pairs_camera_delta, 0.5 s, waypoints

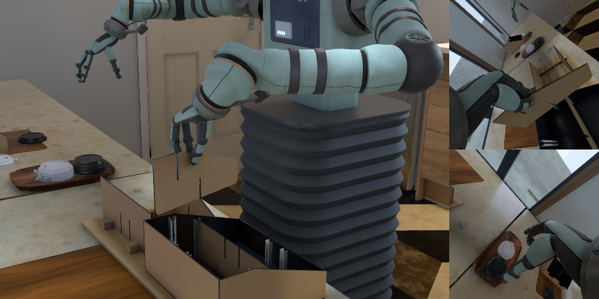R -323 -190 1526, 0 95 30, -85 16 -50, 81, tips 13 -10 103, 18 89 104, 3 90 105. L -60 15 1027, -5 93 36, 77 27 -58, 0, tips 13 -33 104, 21 -43 106, 3 -44 105. Base. Camera 556, 0 -95 -30

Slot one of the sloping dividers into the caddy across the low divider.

R: position x=+0 y=+0 z=+0 rotation rx=+0.0 ry=+0.0 rz=+0.1 thumb thumb_x=+0 thumb_y=+0 thumb_z=+0 | L: position x=+43 y=+16 z=-27 rotation rx=+0.6 ry=+17.5 rz=+8.2 thumb thumb_x=+1 thumb_y=-16 thumb_z=-7 index index_x=-3 index_y=+8 index_z=-3 middle middle_x=+0 middle_y=+6 middle_z=-2 | base forward=+0 left=+0 turn_left=+0.0
